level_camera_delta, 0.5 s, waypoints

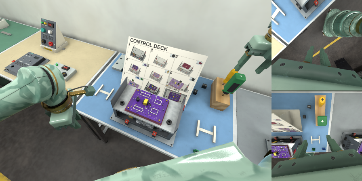R 435 338 354, 1 100 0, 98 -1 -20, 65. L -209 423 175, 0 100 -2, 23 -2 -97, 22. Base. Camera 646, 0 80 59, 100 0 0

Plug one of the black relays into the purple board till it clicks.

R500500501 L500500501 B547495566
